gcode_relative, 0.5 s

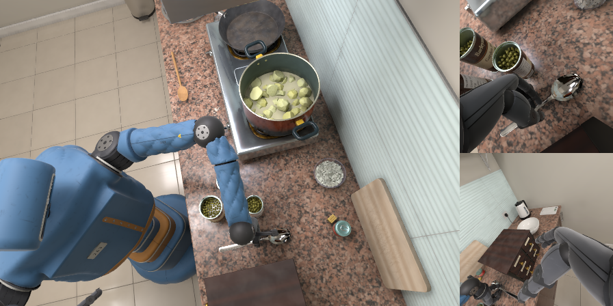R 385 -80 410, 38 71 -60, 77 -60 -22, 96, tips 17 -13 122, 29 106 124, 6 107 125, -18 107 121. L 560 264 47, 41 -34 -85, 57 -63 53, 14, tips 17 -32 124, 25 -62 125, 6 -62 124, -13 -41 67. Camera 633 228 1096, -30 23 -93, 83 54 -13

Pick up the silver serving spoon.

T2 G91 G1 X-1.9 Y2.4 Z-8.0 A0.0 B0.0 C0.5 S13.8
